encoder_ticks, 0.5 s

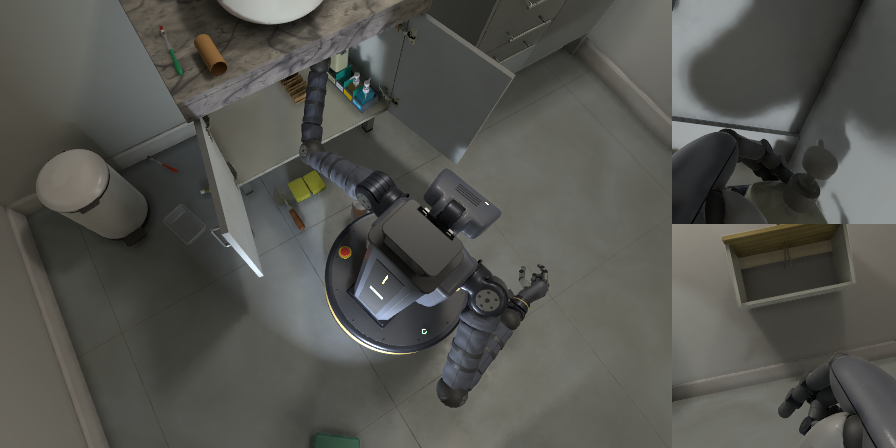R joints -56 23 25 140 31 -3 52, 357 -313 285, 74 49 -45, 67 -57 47, 22, tips 14 22 124, 15 73 125, 6 44 74, -10 40 66, -21 39 59. L joints -6 63 48 76 50 -55 67, 459 798 418, 82 -8 -57, -10 -100 0, 58, tips 14 -9 124, 23 -79 125, 6 -85 125, -10 -43 56, -22 -42 51. Torso joints 22. Base. Camera -373 -35 1621, 24 23 -94, 72 -69 1
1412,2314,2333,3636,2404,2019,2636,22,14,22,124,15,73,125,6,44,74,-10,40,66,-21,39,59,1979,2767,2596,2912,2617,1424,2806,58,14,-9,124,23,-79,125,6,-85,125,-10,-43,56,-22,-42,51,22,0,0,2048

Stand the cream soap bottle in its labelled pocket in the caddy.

1412,2315,2333,3635,2405,2021,2636,21,15,22,124,15,72,125,6,43,74,-10,40,66,-21,39,59,1973,2694,2617,2978,2531,1506,2830,43,16,-28,122,22,-75,125,7,-71,122,-10,-44,56,-22,-42,50,22,0,0,2048
